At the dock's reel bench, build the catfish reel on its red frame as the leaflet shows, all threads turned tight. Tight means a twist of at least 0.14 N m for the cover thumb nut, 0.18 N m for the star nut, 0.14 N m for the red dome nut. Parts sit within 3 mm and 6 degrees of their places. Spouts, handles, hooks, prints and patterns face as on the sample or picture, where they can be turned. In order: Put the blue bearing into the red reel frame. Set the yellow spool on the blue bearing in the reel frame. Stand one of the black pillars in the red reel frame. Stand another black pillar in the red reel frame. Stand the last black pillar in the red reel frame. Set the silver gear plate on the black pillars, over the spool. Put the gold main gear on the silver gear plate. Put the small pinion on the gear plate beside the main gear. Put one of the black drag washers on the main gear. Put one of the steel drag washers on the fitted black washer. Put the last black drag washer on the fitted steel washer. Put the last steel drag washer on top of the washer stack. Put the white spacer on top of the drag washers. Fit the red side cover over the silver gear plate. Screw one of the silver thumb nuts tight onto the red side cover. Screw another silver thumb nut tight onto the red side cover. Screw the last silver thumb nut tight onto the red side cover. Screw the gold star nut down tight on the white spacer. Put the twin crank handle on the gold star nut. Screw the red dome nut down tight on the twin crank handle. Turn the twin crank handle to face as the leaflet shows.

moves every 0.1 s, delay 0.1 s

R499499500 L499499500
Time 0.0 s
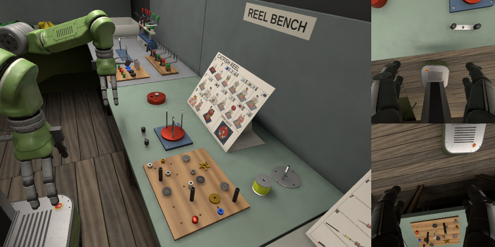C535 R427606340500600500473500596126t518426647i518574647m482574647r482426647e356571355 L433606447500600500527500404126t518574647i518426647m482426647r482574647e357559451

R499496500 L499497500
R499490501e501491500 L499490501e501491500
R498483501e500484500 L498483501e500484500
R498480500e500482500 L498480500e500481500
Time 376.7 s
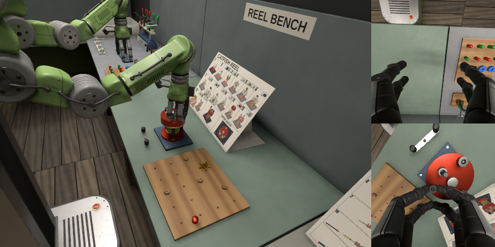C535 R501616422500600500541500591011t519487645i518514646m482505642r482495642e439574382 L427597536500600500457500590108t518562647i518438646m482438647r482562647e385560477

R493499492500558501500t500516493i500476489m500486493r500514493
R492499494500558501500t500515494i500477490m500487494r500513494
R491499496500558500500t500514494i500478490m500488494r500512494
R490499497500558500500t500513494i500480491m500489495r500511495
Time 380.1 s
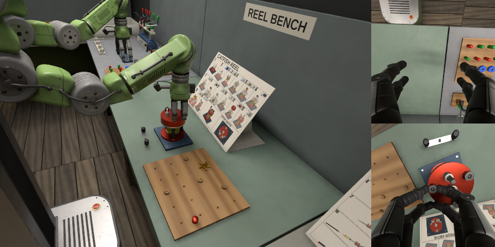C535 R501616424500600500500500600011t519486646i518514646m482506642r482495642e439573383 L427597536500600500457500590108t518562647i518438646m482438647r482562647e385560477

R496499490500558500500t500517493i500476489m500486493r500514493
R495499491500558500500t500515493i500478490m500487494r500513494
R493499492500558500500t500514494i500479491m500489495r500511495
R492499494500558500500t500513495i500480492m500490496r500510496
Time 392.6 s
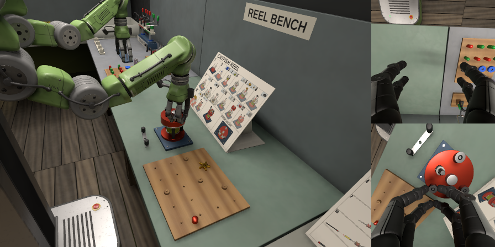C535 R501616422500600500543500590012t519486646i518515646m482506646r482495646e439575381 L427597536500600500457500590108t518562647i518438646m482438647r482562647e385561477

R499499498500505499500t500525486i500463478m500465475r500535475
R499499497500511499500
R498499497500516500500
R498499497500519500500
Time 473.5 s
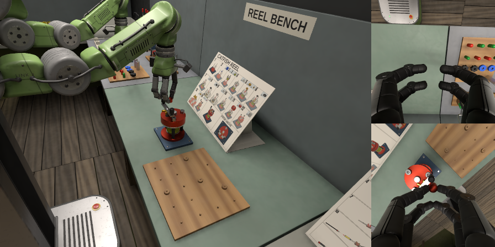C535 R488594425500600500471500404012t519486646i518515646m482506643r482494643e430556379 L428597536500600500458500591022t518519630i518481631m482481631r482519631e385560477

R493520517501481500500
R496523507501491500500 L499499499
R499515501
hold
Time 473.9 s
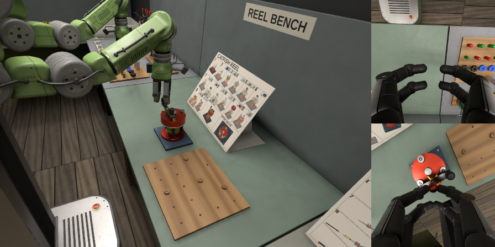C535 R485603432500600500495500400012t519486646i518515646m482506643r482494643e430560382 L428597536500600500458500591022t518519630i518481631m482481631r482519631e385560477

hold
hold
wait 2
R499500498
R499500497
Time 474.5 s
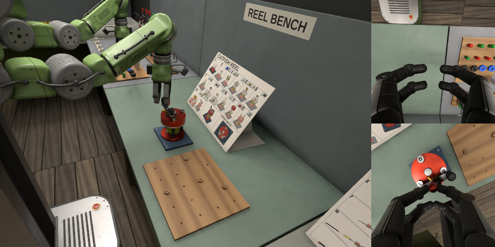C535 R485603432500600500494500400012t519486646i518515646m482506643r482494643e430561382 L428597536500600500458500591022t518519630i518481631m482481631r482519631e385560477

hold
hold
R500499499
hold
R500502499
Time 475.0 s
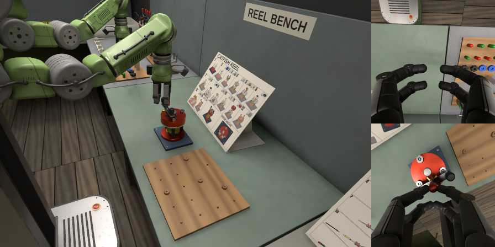C535 R485603431500600500494500400012t519486646i518515646m482506643r482494643e430561381 L428597536500600500458500591022t518519630i518481631m482481631r482519631e385560477

R499506499
R499508499
R499508499
R499506499
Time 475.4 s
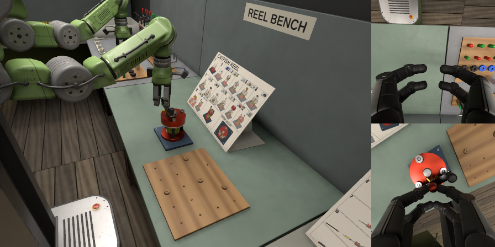C535 R486606431500600500494500400012t519486646i518515646m482506643r482494643e430562381 L428597536500600500458500591022t518519630i518481631m482481631r482519631e385560477

hold
hold
hold
R501499500500508500500
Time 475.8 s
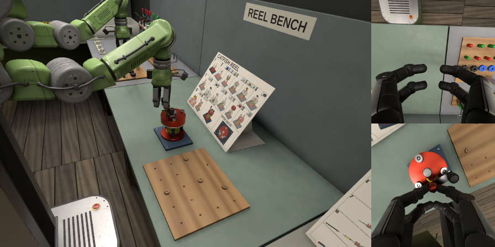C535 R485607432500600500494500400012t519486646i518514646m482506643r482494643e430563381 L428597536500600500458500591022t518519630i518481631m482481631r482519631e385560477

R501499501500518500500
R502499504500535500500
R504499506500551500500
R506500506500559499500
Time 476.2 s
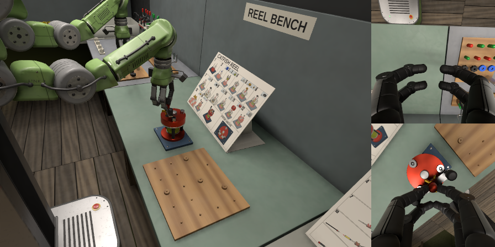C535 R486607433500600500458500409012t518486647i518514646m482506643r482494643e431564383 L428597536500600500458500591022t518519630i518481631m482481631r482519631e385560477

R507500505500560499500e508506508
R508499504500560500500e509501507
R509499501500560500500e509499506
R509499499500560500500e508499504
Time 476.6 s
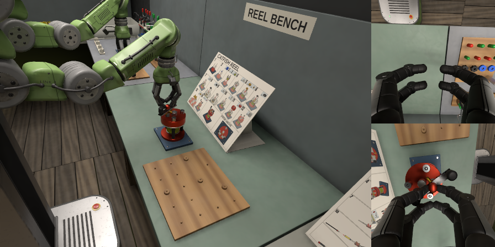C535 R489607436500600500403500476012t518486647i518514646m482506643r482494643e434567386 L428597536500600500458500591022t518519630i518481631m482481631r482519631e385560477

R509499497501561500500e506500502
R508499495501561500500e505500501
R507499493500560500500e504500500
R506499491500560500500e503500499
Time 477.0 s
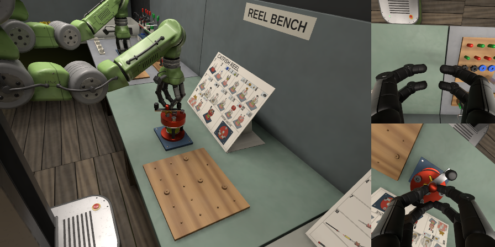C535 R493607435500600500421500561012t518486647i518514646m482506643r482494643e437567387 L428597536500600500458500591022t518519630i518481631m482481631r482519631e385561477

R504500490500560500500e501500498
R502500490500560500500e499500496
R500499490500556500500e498499496
R499499493500535500500
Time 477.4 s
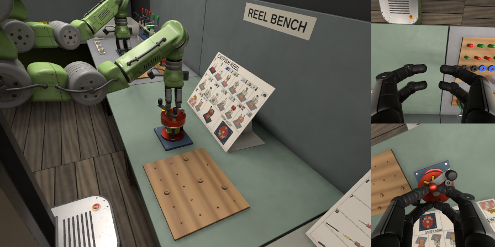C535 R495607431500600500497500600012t518486647i518514646m482506643r482494643e437567385 L428597536500600500458500591022t518519630i518481631m482481631r482519631e385560477

R499499497500513500500
hold
hold
hold
R499493500500494500500t500506498i500491497m500497499r500503499
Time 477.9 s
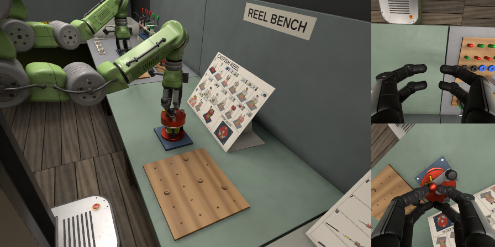C535 R495607430500600500518500598012t518486647i518514646m482506643r482494643e437567384 L428597536500600500458500591022t518519630i518481631m482481631r482519631e385560477

R499486501500489500500t500501500i500498500m500499500r500501500
R499482501500491500500t500499500i500500499m500501500r500499500
R498484500500495500500t500496500i500504500m500504500r500496500
R498490499t500496500m500507501r500493501e500488500 Le501501501
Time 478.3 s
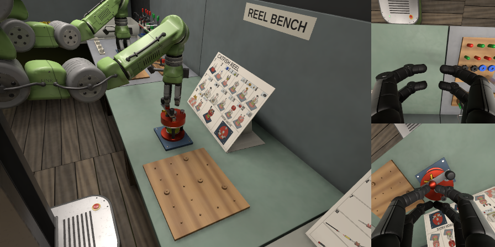C535 R495603431500600500507500600009t518487646i518512646m482507644r482493644e437563385 L428597536500600500458500591022t518519630i518481631m482481631r482519631e385560477

R499496500500496500500i500503501m500508502r500492502
R499499503500478500500
R499500505500459500500m500504502r500496502
R498499506500450500500i500501500m500503501
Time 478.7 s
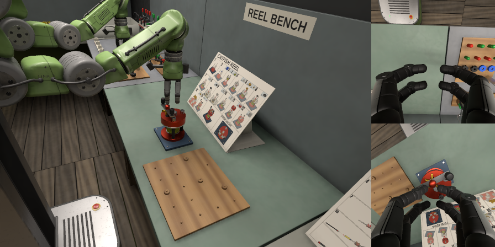C535 R495600432500600500492500600017t518483646i518516646m482514645r482486645e437560385 L428597536500600500458500591022t518519630i518481631m482481631r482519631e385561477

R495499506500448500500r500498501
R493500506500447500500
R492500504500447500500
R492500502500448500500
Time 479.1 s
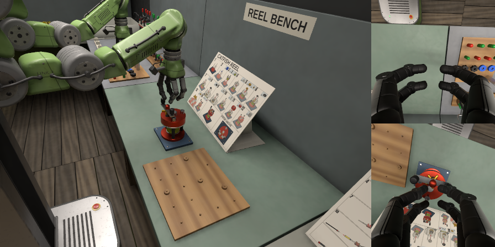C535 R493600435500600500425500566018t518483646i518517647m482517646r482483646e436556386 L428597536500600500458500591022t518519630i518481631m482481631r482519631e385561477

R492499501501448500500e496499499
R491499499501447500500e495503498
R491499498500447500500e495504498
R492499496500447500500e495503497
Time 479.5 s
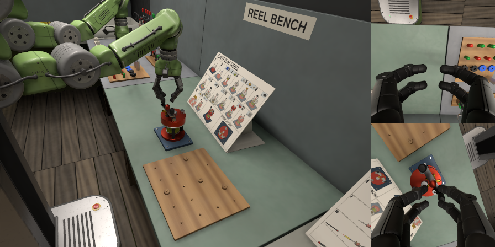C535 R490600436500600500400500494018t518483646i518517646m482517646r482483646e434555385 L428597536500600500458500591022t518519630i518481631m482481631r482519631e385561477

R492500495500448500500e495504496 Le500497500
R493499494500448500500e495505496
R494500492500447500500e496505496
R496500491500447500500e496504495
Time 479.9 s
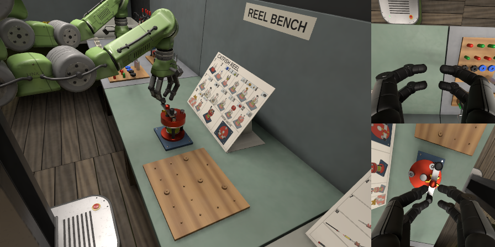C535 R487600434500600500434500425018t518483646i518517646m482517646r482483646e432557383 L428597536500600500458500591022t518519630i518481631m482481631r482519631e385560477

R497499492500451500500e497502496
R498500494500469500500
hold
R500499499500498500500
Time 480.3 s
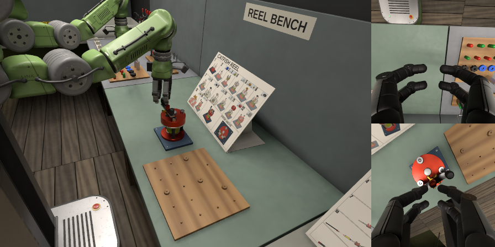C535 R486600431500600500493500400018t518483646i518517646m482517646r482483647e430558381 L428597536500600500458500591022t518519630i518481631m482481631r482519631e385560477

R500499499
hold
R499501498
R499506499
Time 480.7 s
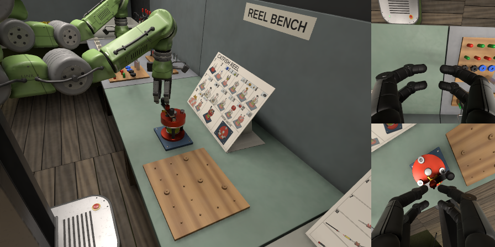C535 R486600431500600500495500400018t518483646i518517646m482517646r482483647e430557381 L428597536500600500458500591022t518519630i518481631m482481631r482519631e385560477

R499512499500498500500
R499514499
R499514498500498500500
R499509498
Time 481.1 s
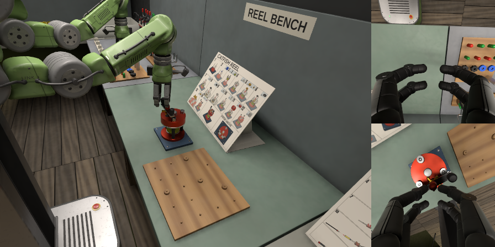C535 R486605431500600500497500400018t518483646i518517646m482517646r482483647e430560381 L428597536500600500458500591022t518519630i518481631m482481631r482519631e385560477

hold
hold
Rt500502500i500497500m500498500r500503500
R500499499500501500500t500502499i500496499m500497499r500504499
R500499500500503500500t500511496i500484494m500484494r500516494
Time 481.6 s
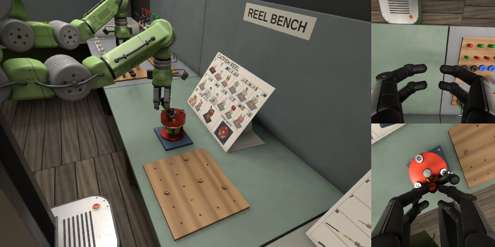C535 R486607431500600500498500400017t518483646i518517646m482517646r482483647e429561381 L428597536500600500458500591022t518519630i518481631m482481631r482519631e385560477

R500499500501508500500t500520491i500472486m500472486r500528486
R500499503501525500500t500525487i500465479m500468481r500532480
R501499506500544500500t500523488i500467480m500477486r500523485
R503499507500552500500t500522489i500469483m500479488r500521488
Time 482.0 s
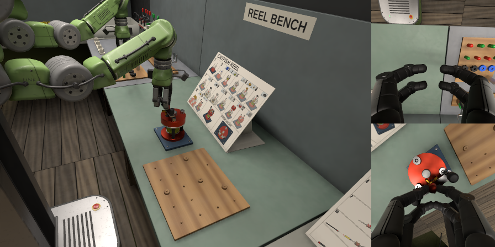C535 R486607432500600500480500402011t518486646i518513646m482505642r482495642e430562381 L428597536500600500458500591022t518519630i518481631m482481631r482519631e385560477

R504499506500554500500t500521491i500471485m500481490r500519490
R506499505500555500500t500519491i500472485m500482490r500518490
R507499504500555500500i500473487m500483492r500517491
R507499502500554500500t500517492i500475487m500485492r500515492e508503506
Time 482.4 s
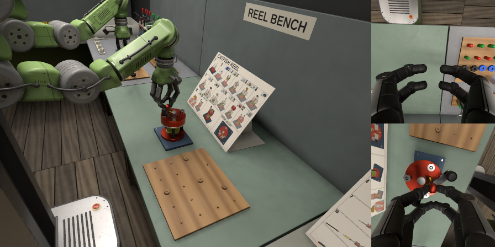C535 R488607435500600500416500446011t518486646i518514646m482505642r482495642e433566385 L428597536500600500458500591022t518519630i518481631m482481631r482519631e385560477

R507499500500554500500t500516493i500476489m500486494r500514493e506498504
R508499498500555500500t500515494i500477490m500487494r500513494e505498503
R507499496500555500500i500478490m500488494r500512494e505500502
R507499495500554500500t500514494i500479491m500489495r500511495e504500501
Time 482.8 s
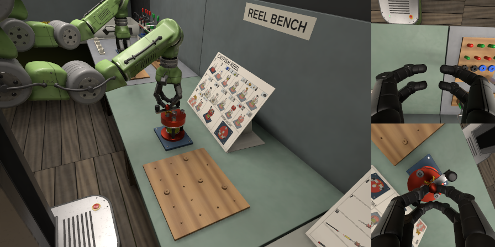C535 R491607436500600500403500524012t518486646i518514646m482506643r482495643e436567386 L428597536500600500458500591022t518519630i518481631m482481631r482519631e385560477

R506499494500554500500t500513495i500481492m500491496r500510496e503500500
R505499492500555500500t500512495i500483492m500492496r500508496e502500499
R503499491500555500500t500511495i500484493m500493497r500507496e501500498
R502499491500555500500t501510496i500485494m500494498r500506497e500500497
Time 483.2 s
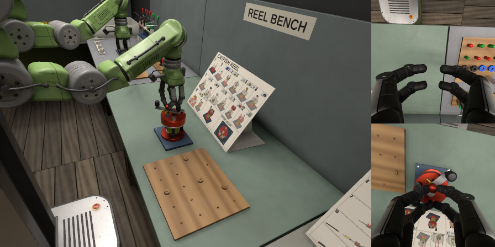C535 R494607434500600500450500587012t518486646i518514646m482506643r482494643e437567386 L428597536500600500458500591022t518519630i518481631m482481631r482519631e385560477

R500499491500551500500i500486494m500495498r500505498e499501497
R499499494500532500500e499501498
Rt500509496m500495498e500501500
R499499499500502500500i500487495m500496498r500505498
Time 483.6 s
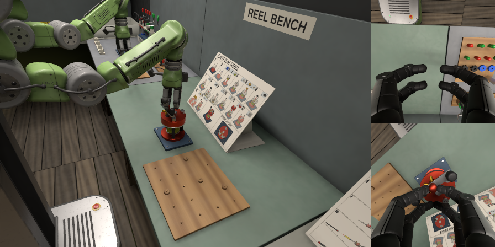C535 R495607431500600500516500599012t519486646i518514646m482506643r482494644e437567385 L428597536500600500458500591022t518519630i518481631m482481631r482519631e385560477

hold
hold
R500493500500494500500t500507497i500490496r500504498
R500486500500489500500t500502499i500496499m500499499r500501499
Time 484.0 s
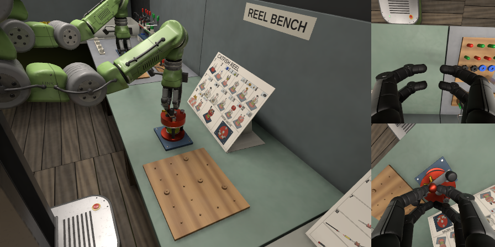C535 R495607431500600500518500598013t519485646i518514646m482506643r482494644e437567385 L428597536500600500458500591022t518519630i518481631m482481631r482519631e385560477

R499482500500490500500t500499500i500501500m500501500r500499500e502482501 Le501501501
R498485499t500494502i500507502m500506501r500494501
R499491499500498500500m500507502r500492502
R500497500500495500500m500508502r500492502
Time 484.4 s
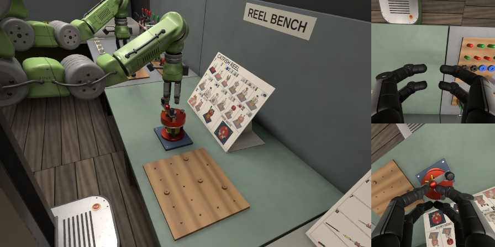C535 R495601431500600500506500600012t519485646i518513646m482508644r482492644e437561385 L428597536500600500458500591022t518519630i518481631m482481631r482519631e385560477

R500499503500475500500i500502500m500506502r500494502
R498500506500453500500
R496500508500443500500
R494499507500441500500
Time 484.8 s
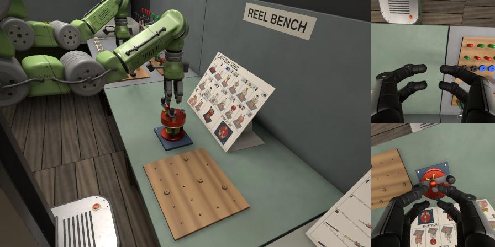C535 R495600433500600500470500595018t519483647i518517646m482516646r482484646e437559386 L428597536500600500458500591022t518519630i518481631m482481631r482519631e385560477

R492499505501440500500
R491499503501440500500r500499500
R490500502500440500500
R490499500500440500500e495500498
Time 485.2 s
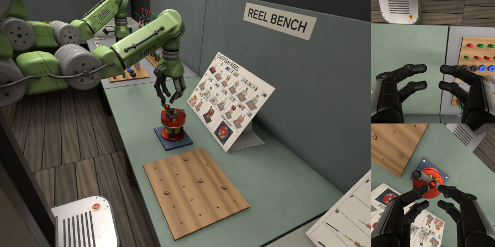C535 R492600435500600500407500536018t519483647i518517646m482516646r482483646e435555386 L428597536500600500458500591022t518519630i518481631m482481631r482519631e385560477

R490499498500440500500e495505497
R491500495500440500500e494506496
R492499493500439500500e494504495
R493499492500440500500e495503495
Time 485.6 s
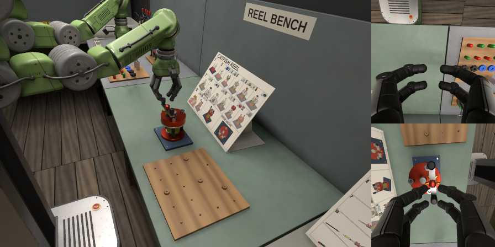C535 R488600435500600500413500450018t519483647i518517646m482516646r482483646e432556384 L428597536500600500458500591022t518519630i518481631m482481631r482519631e385561477

R494499491500440500500e496504495
R496500491500444500500e497506495 Le500496500
R498500493500465500500
R500500497500487500500
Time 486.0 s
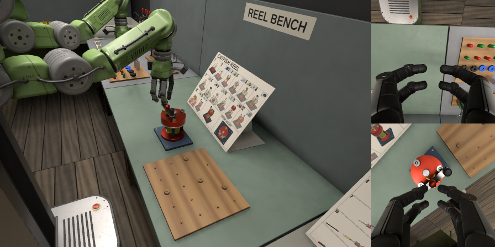C535 R486600432500600500482500402018t519483647i518517646m482516646r482483646e430558382 L428597536500600500458500591022t518519630i518481631m482481631r482519631e385560477

hold
hold
R499506499500499500500
R499512498500498500500
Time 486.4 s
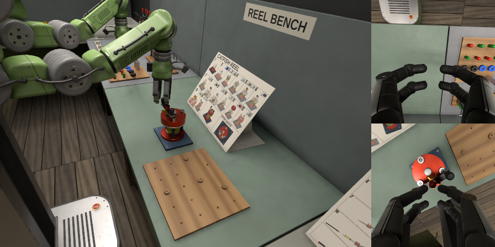C535 R486600431500600500494500400018t519483647i518517646m482516646r482483646e430558382 L428597536500600500458500591022t518519630i518481631m482481631r482519631e385560477

R499515498500498500500
R500514498
R500508499501499500500
R499502499
